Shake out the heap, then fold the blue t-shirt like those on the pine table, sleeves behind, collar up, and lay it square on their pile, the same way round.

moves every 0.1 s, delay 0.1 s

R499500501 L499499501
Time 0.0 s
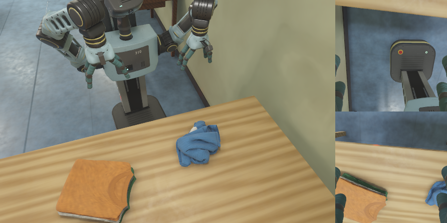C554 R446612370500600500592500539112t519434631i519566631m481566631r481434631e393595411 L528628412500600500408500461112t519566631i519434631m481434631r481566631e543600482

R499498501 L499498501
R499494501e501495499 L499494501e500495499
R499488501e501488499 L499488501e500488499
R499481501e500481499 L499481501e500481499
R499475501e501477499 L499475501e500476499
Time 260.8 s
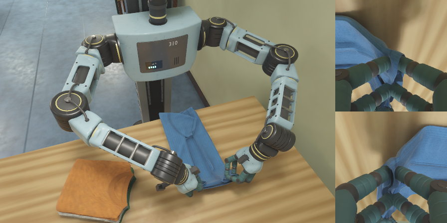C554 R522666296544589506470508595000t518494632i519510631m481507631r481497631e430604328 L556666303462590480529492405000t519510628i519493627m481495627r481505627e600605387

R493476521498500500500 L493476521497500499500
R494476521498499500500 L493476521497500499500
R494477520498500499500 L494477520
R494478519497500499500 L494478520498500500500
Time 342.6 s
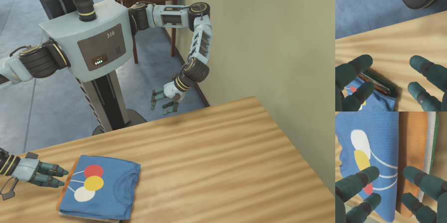C554 R405664298570571495430571506026t519479632i519521631m481521631r481479631e320621362 L490649366441581491581559498041t518529631i519471631m481472631r481529631e532597447

R504506501499500494500
R504506501499500493500t500499500m500501500r500499500
R504507501499500493500i500501500m500501500r500499500
R504507501499500493500
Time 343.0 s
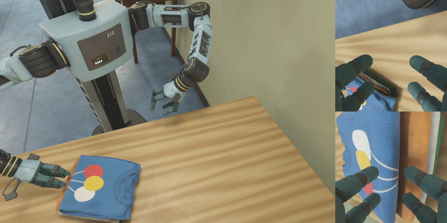C554 R407666298575566494434575505028t519478632i519522631m481521631r481479631e320624363 L490649366441581491581559498041t518529631i519471631m481472631r481529631e532597447

R505506501499500494500
R505504501500500495500
R506503501500500496500
R506502501500500496500t500502500i500499500m500498500r500502500
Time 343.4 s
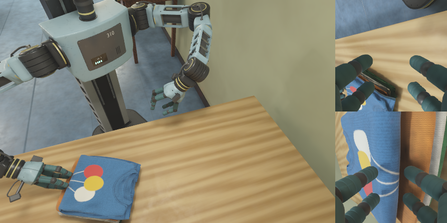C554 R408668298580560494440580505029t519478632i519523631m481522631r481478631e321626364 L490649366441581491581559498041t518529631i519471631m481472631r481529631e532597447

R505502501i500498500m500499500r500501500
R504502501i500499500
R504502501t500505498i500494498m500494498r500506498
R504501501t500504500i500496500m500496500r500504500
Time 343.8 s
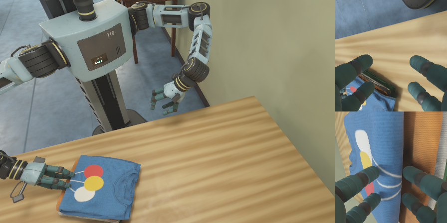C554 R410669298582557494443582505025t519479632i519521631m481521631r481479631e321627363 L490649366441581491581559498041t518529631i519471631m481472631r481529631e532597447

R504501501t500505498i500494498m500493498r500507498
R503501501t500511496i500484494m500483494r500517494
R503502501t500521490i500470484m500469483r500531483
R502502501t500523488i500467480m500467479r500534479
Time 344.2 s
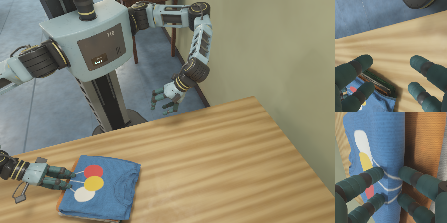C554 R412670298582557494443582505012t519486629i519514629m481513629r481486629e321627362 L490649366441581491581559498041t518529631i519471631m481472631r481529631e532597447

R502501501t500519490i500473482m500471481
R502501501t500519490i500473482m500471480
Ri500472482r500530480
Rt500520489i500472481m500470479
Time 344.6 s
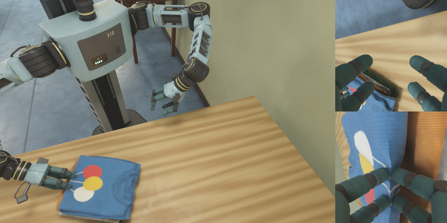C554 R412671298582557494443582505000t519491628i519507627m481508628r481492628e322627362 L490649366441581491581559498041t518529631i519471631m481472631r481529631e532597447

R500500501
Rr500530479
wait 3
R500497501
R500495501
R500494502
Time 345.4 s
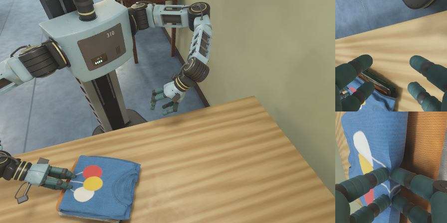C554 R412671298582557494443582505000t519491628i519507627m481508628r481492628e322627362 L490649366441581491581559498041t518529631i519471631m481472631r481529631e532597447

R500493502i500471481
R500492502
R499491501
R499490501
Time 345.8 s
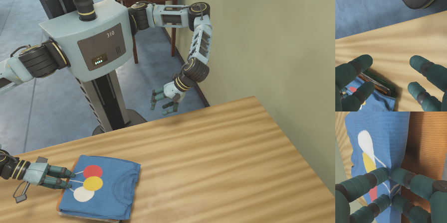C554 R412669298582558494443582505000t519491628i519507627m481508628r481492628e322626362 L490649366441580491581559498041t518529631i519471631m481472631r481529631e532597447

R499490501
R499490502i500471480
R499490502e500503502
R498490502
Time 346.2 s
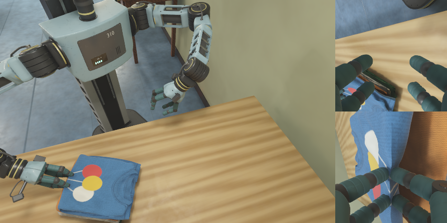C554 R412666298582558494443582505000t519491628i519507627m481508628r481492628e321626362 L490649366441580491581559498041t518529631i519471631m481472631r481529631e532597447

R498490501
R497490501
R497491501
R497491502
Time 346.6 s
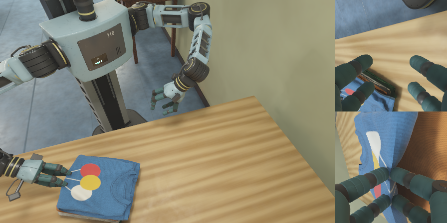C554 R411662298582558494443582505000t519491628i519507627m481508628r481492628e321626363 L490649366441580491581559498041t518529631i519471631m481472631r481529631e532597447

R497492502
R498493502
R498494501
hold
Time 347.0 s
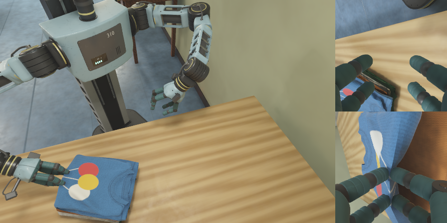C554 R410660298582558494443582505000t519491628i519507627m481508628r481492628e321626364 L490649366441580491581559498041t518529631i519471631m481472631r481529631e532597447

R499497501
hold
hold
hold
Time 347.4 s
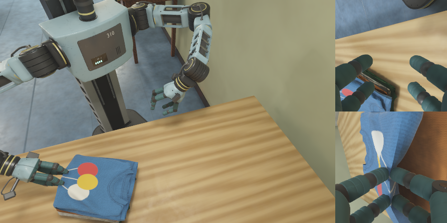C554 R410659298582557494443582505000t519491628i519507627m481508628r481492628e321626364 L490649366441581491581559498041t518529631i519471631m481472631r481529631e532597447

R500498502
R500497502
R500495501
R500495501
R500494501
R500494502
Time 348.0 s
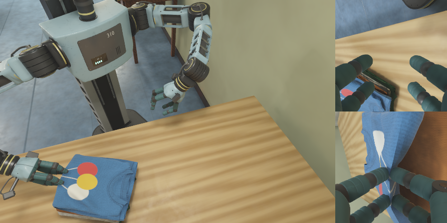C554 R410658298582557494443582505000t519491628i519507627m481508628r481492628e321626364 L490649366441581491581559498041t518529631i519471631m481472631r481529631e532597447

R500494502
R500495501
R499498501
R498501501
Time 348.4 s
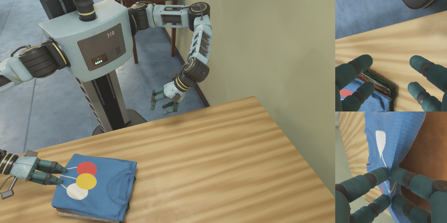C554 R410657298582557494443582505000t519491628i519507627m481508628r481492628e320625364 L490649366441580491581559498041t518529631i519471631m481472631r481529631e532597447

R497504502
R496505502
R496506502
R496507502
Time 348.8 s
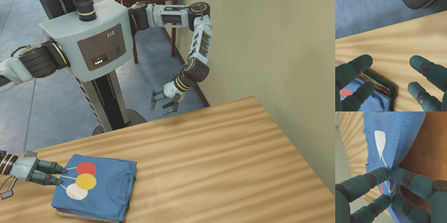C554 R409658298582557494443582505000t519491628i519507627m481508628r481492628e320625364 L490649366441580491581559498041t518529631i519471631m481472631r481529631e532597447

R496508502
R496508502
R497509502
R497509501e501505501
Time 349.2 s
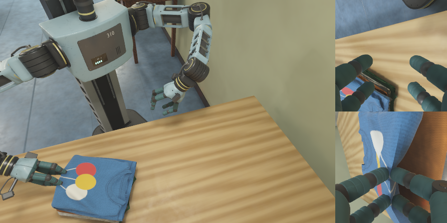C554 R408661298582557494443582505000t519491628i519507627m481508628r481492628e320626365 L490649366441581491581559498041t518529631i519471631m481472631r481529631e532597447

R497510501
R497510501
R498509502
R499509501
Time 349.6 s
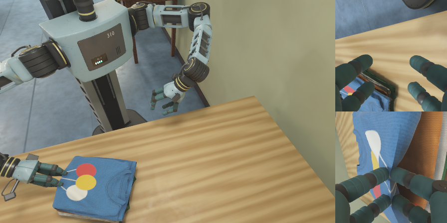C554 R407664298582557494443582505000t519491628i519507627m481508628r481492628e320627366 L490649366441581491581559498041t518529631i519471631m481472631r481529631e532597447

R499509501
R499509501
R499508502
R499507502
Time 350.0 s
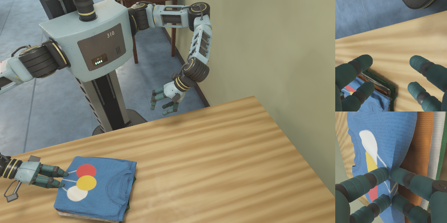C554 R407668298582557494443582505000t519491628i519507627m481508628r481492628e321628366 L490649366441581491581559498041t518529631i519471631m481472631r481529631e532597447

R499506502
R500505501t500520489i500473481m500471480r500529480
R500503501t500518491i500475484m500473483r500527483
Rt500517491i500476485m500474484r500526484
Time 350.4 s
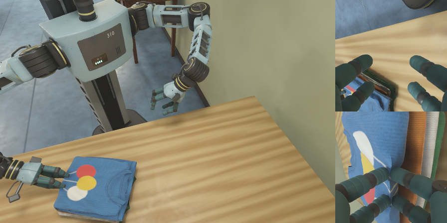C554 R406670298582557494443582505000t519491628i519507627m481508628r481492628e321628366 L490649366441581491581559498041t518529631i519471631m481472631r481529631e532597447

Rt500512495i500483491m500481490r500519490
R499498501t500500501i500499499m500497499r500503499
R499497501t500492503i500510504m500509503r500491503
R498496502t500488503i500515504m500514503r500487503
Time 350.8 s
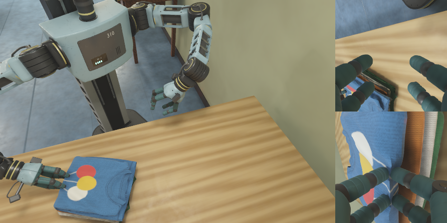C554 R406670298582557494443582505001t519490629i519508628m481508628r481492628e321628366 L490649366441581491581559498041t518529631i519471631m481472631r481529631e532597447

R496495502t500487502i500516503m500516503r500485503
R494495502t500493500i500509501m500509501r500491501
Rt500498500i500503500m500503500r500497500
Rt500501500
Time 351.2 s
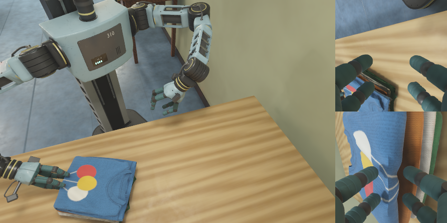C554 R405669298582557494443582505027t519478631i519522631m481522631r481479631e320628367 L490649366441580491581559498041t518529631i519471631m481472631r481529631e532597447

R500498501i500499500m500499500
hold
hold
hold
R496498502t500499500i500501500m500501500r500499500
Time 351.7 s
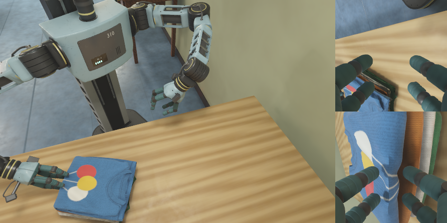C554 R405669298582557494443582505026t519479631i519521631m481521631r481479631e320628367 L490649366441580491581559498041t518529631i519471631m481472631r481529631e532597447

R493496502500500501500t500497500i500503500m500503500r500498500
R490494502
R489492502500500502500t500496500i500504500m500504500r500496500
R488491503500500503500r500497500
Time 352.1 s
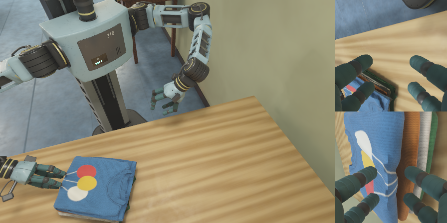C554 R402668299581558494442581505031t519476631i519523631m481524631r481477631e320627368 L490649366441580491581559498041t518529631i519471631m481472631r481529631e532597447

R489489502t500497500i500504500m500503500r500496500e498499506
R490487502500500503500e499499504
R491486502500500503500t500497500i500504500m500504500r500496500
R492483502500500504500
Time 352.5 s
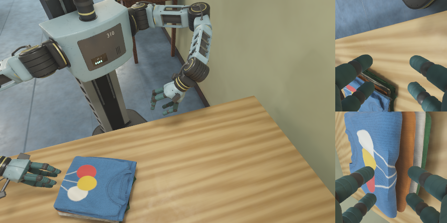C554 R399664299579561494439579505038t519473631i519527631m481527631r481473631e319627370 L490649366441580491581559498041t518529631i519471631m481472631r481529631e532597447

R493481502500500504500t500496500i500504500m500504500r500496500
R494480502500500504500m500503500
R494479502501500504500t500496500i500504500m500504500r500496500
R495479502501500504500
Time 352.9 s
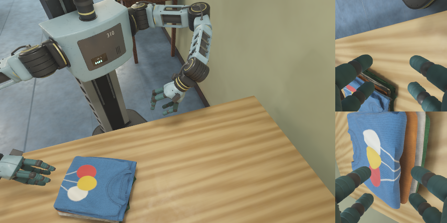C554 R396658299576565493436576505045t519469631i519531631m481530631r481470631e318625371 L490649366441580491581559498041t518529631i519471631m481472631r481529631e532597447

R496479502500500504500t500497500i500503500m500504500r500496500
R497479502500500504500e500497496
R497479502500500504500t500497500i500503500m500503500r500497500
R497479501500500504500
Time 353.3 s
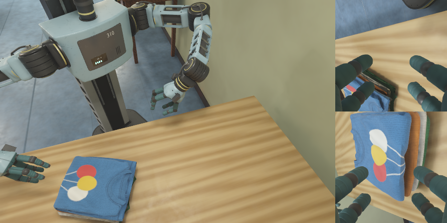C554 R394651299573568494432573506051t519466631i519533631m481534631r481466631e318622370 L490649366441581491581559498041t518529631i519471631m481472631r481529631e532597447

R498479501500500503500t500497500i500503500m500503500r500497500
R498480501501500503500
R498481502501500503500t500497500i500503500m500503500r500497500
R499483502500500503500
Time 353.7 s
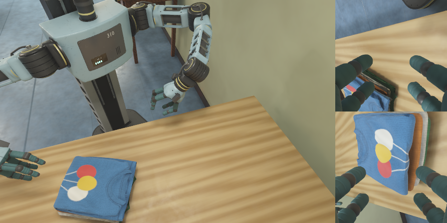C554 R393644299570571494429570506057t519463631i519536631m481536631r481464631e318621368 L490649366441581491581559498041t518529631i519471631m481472631r481529631e532597447

R499484502500500503500t500498500i500503500m500502500r500498500
R500486501i500502500
R500487501500500502500
R500491501m500501500
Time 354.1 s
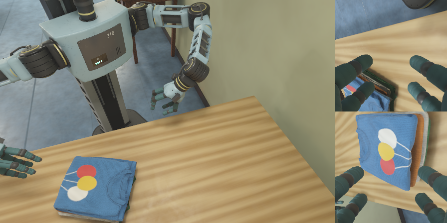C554 R393639299568574494427568506061t519461631i519539631m481538631r481462631e318619367 L490649366441580491581559498041t518529631i519471631m481472631r481529631e532597447

hold
hold
hold
hold
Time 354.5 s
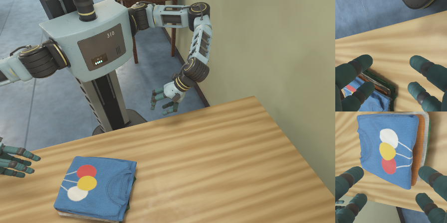C554 R393638299567574494426567506061t519461631i519539631m481539631r481462631e318618366 L490649366441581491581559498041t518529631i519471631m481472631r481529631e532597447

hold
hold
hold
hold
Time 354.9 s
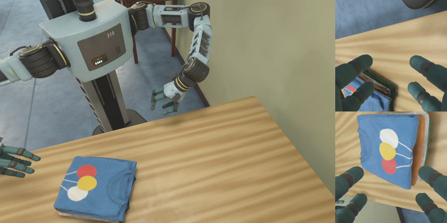C554 R393638299567574494426567506061t519461631i519539631m481539631r481462631e318618366 L490649366441581491581559498041t518529631i519471631m481472631r481529631e532597447

hold
hold
hold
hold
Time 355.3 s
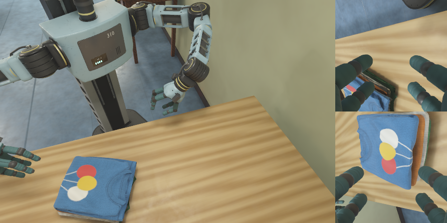C554 R393638299567574494426567506061t519461631i519539631m481539631r481462631e318618366 L490649366441581491581559498041t518529631i519471631m481472631r481529631e532597447

done
